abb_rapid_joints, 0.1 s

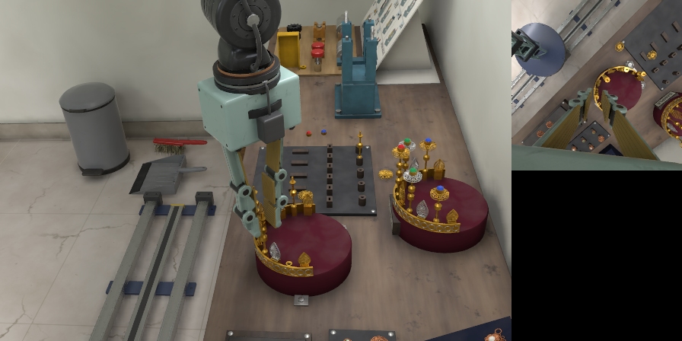R joints -25 39 132 0 9 -104, 544 236 143, 1 0 -100, 79 62 1, 25. Torso joints 229. Camera 657 -476 730, -13 81 -57, 99 11 -8
MoveAbsJ [-24.6,38.6,131.9,0.1,9.1,-103.7], vmax, fine, tool0;
g_MoveTo 25.2;
Set_torso [229.2];

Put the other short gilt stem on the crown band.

MoveAbsJ [-24.8,36.0,131.4,0.1,12.3,-103.5], vmax, fine, tool0;
